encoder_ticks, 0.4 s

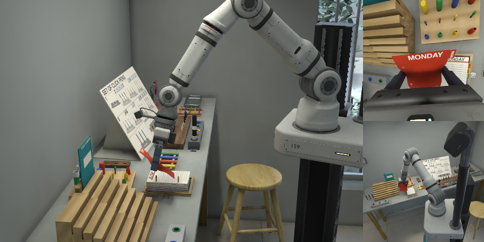R joints 48 41 105 27 20 -8, 478 -417 902, 30 -10 -95, -87 -44 -23, 94. Torso joints 554. Base. Camera 1723 303 1531, -85 -43 -32, -45 89 0
2598,2516,3244,2358,2273,1957,94,554,0,0,2048

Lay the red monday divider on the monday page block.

2677,2574,3147,2204,2503,2068,93,554,0,0,2048
